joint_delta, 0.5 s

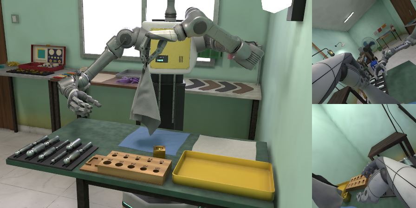R joints -4 45 3 121 70 -33 59, 588 -339 944, 35 89 -28, 93 -36 2, 54, tips 13 16 134, 25 86 136, 7 86 135, -11 86 131. L joints 75 30 -40 93 104 -60 -25, 624 -127 1145, -2 -44 -90, 8 89 -44, 0, tips 17 -42 135, 25 -50 134, 7 -53 137, -11 -52 132. Torso joints 698. Base. Camera 1780 -116 1303, -96 3 -28, 2 100 2

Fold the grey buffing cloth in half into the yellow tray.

R505500493477593523442499t500499500i500500499 L528452539370607364339500t502485495i499505498m499506497 B500500500
